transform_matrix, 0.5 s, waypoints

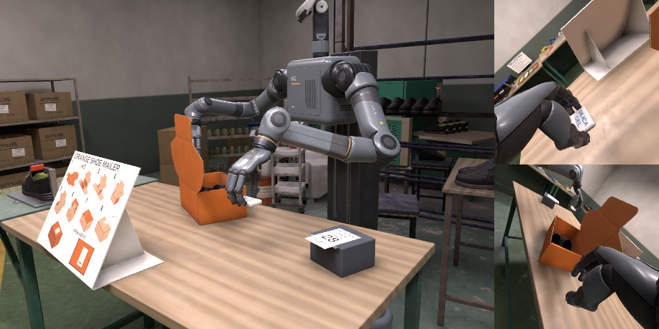R 481 -284 941, 7 13 -99, 42 89 14, 30, tips 17 23 124, 26 70 124, 6 70 124, -15 70 121. L 565 366 936, 1 -1 -100, -97 -25 0, 44, tips 17 -14 124, 26 -75 125, 6 -74 125, -15 -73 121. Base. Camera 983 1285 1239, -41 -89 -21, -90 43 -4
right matrix: -0.904 0.422 0.065 0.481 0.427 0.895 0.130 -0.284 -0.003 0.145 -0.989 0.941; gripper: 0.030; thumb: 0.017 0.023 0.124; index: 0.026 0.070 0.124; middle: 0.006 0.070 0.124; ring: -0.015 0.070 0.121
left matrix: 0.247 -0.969 0.007 0.565 -0.969 -0.247 -0.008 0.366 0.010 -0.005 -1.000 0.936; gripper: 0.044; thumb: 0.017 -0.014 0.124; index: 0.026 -0.075 0.125; middle: 0.006 -0.074 0.125; ring: -0.015 -0.073 0.121
base: 0.000 0.000 0.000

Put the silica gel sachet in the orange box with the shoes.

right matrix: -0.904 0.422 0.066 0.480 0.427 0.895 0.130 -0.284 -0.004 0.146 -0.989 0.941; gripper: 0.032
left matrix: 0.133 -0.991 0.005 0.515 -0.991 -0.133 -0.012 0.180 0.012 -0.003 -1.000 0.939; gripper: 0.029; thumb: 0.017 -0.022 0.123; index: 0.026 -0.071 0.124; middle: 0.006 -0.073 0.124; ring: -0.015 -0.072 0.121
